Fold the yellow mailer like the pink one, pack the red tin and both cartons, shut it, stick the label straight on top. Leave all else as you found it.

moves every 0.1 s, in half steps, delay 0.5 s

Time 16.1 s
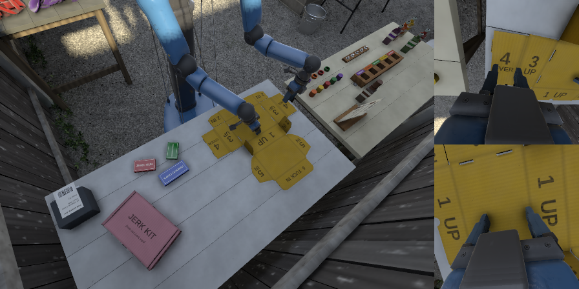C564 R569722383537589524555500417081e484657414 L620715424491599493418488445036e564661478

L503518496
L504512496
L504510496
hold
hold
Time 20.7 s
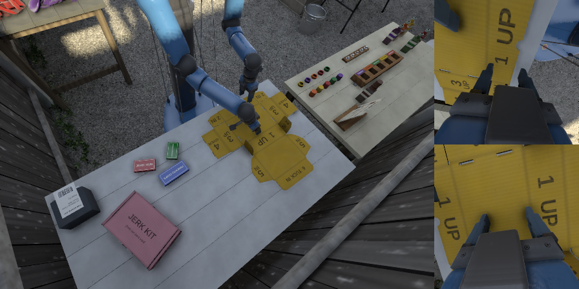C564 R569722383537589525555500417081e484657414 L561717425506600493444509583056e538667505

hold
hold
L505502497
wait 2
L504504496
hold
L504510494
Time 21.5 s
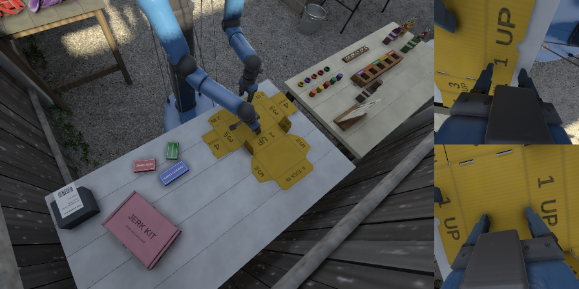C564 R569722383537589525555500417081e484657414 L561718425505600493444508583056e538667505

L501520493
L501526493
L501528493
L501524493
L503514492
L509510487
L514510479
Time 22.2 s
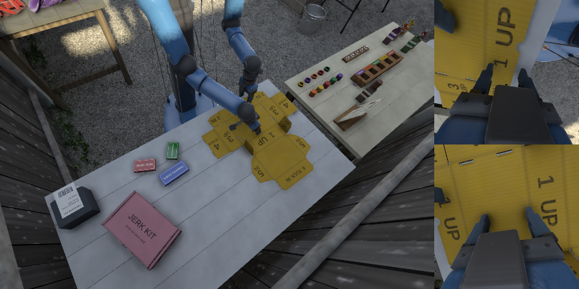C564 R569722383537589525555500417081e484657414 L560721425505600493444508583056e538667505

L518508473497500499500
L520506472
L516502479
L514498479
L513492480
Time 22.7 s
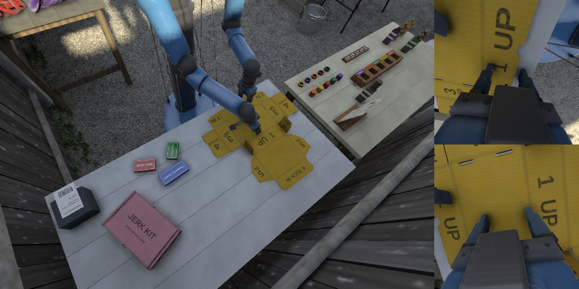C564 R569722383537590524555500417081e484656414 L560724424504600494445507583058e538667504

L513484480
L513478480
L512474479
L514470475
L515468472
